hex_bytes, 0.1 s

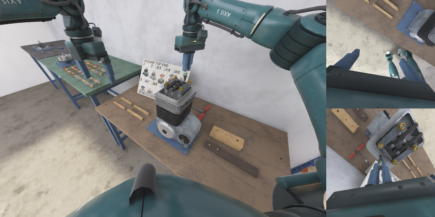R 105 196 475, 1 100 0, -91 0 -42, 9. L -244 196 385, 0 100 0, 94 0 -34, 110. Base. Head -7 43. Camera 582, 0 68 73, 100 0 0

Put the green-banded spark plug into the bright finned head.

7FF7FF842800800800F19800800800800800800000800800800800800
